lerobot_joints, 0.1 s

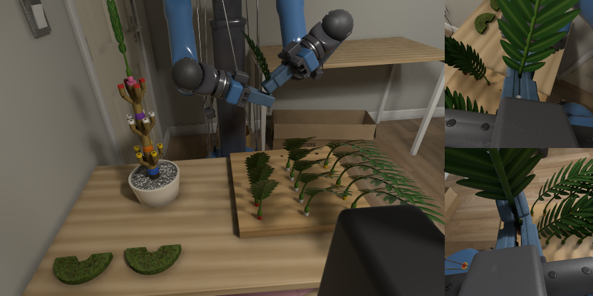R joints -2 36 78 68 -101 -68, 613 11 975, -7 91 -41, 100 7 -1, 10. L joints -3 33 98 55 -101 -48, 614 13 1013, 19 -81 -56, -97 -23 0, 4. Torso joints 578. Base. Camera 1266 -165 1264, -84 6 -55, 11 99 -6
{"right_j1.pos": -2.5, "right_j2.pos": 36.1, "right_j3.pos": 77.9, "right_j4.pos": 68.5, "right_j5.pos": -101.0, "right_j6.pos": -68.1, "right_grip.pos": 11, "left_j1.pos": -2.6, "left_j2.pos": 32.8, "left_j3.pos": 98.1, "left_j4.pos": 54.7, "left_j5.pos": -101.2, "left_j6.pos": -47.6, "left_grip.pos": 4, "t1.pos": 578.4, "forward.pos": 0.0, "left.pos": 0.0, "turn_left.pos": 0.0}

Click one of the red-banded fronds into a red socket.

{"right_j1.pos": -2.5, "right_j2.pos": 36.1, "right_j3.pos": 77.8, "right_j4.pos": 68.5, "right_j5.pos": -101.1, "right_j6.pos": -68.1, "right_grip.pos": 0, "left_j1.pos": -2.6, "left_j2.pos": 32.9, "left_j3.pos": 98.1, "left_j4.pos": 54.7, "left_j5.pos": -101.2, "left_j6.pos": -47.5, "left_grip.pos": 19, "t1.pos": 578.4, "forward.pos": -0.1, "left.pos": 0.1, "turn_left.pos": 0.0}
